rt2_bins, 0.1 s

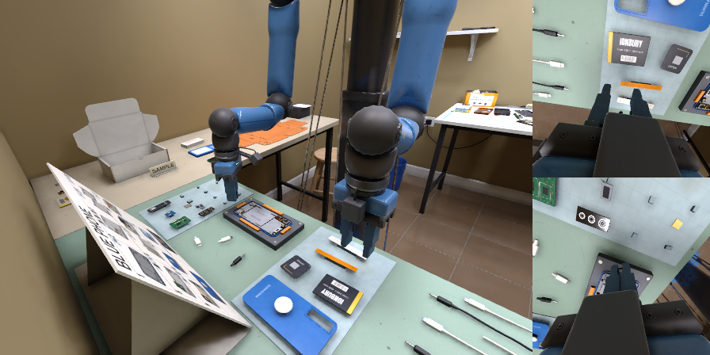R 449 -114 855, 0 -1 -100, -84 -55 0, 6. L 451 282 903, 0 0 -100, 0 -100 0, 34. Base. Camera 834 442 1252, -61 -64 -46, -70 71 -6

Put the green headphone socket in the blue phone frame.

0 121 135 127 129 128 99 240 128 128 128 128 128 128 163 128 128 128
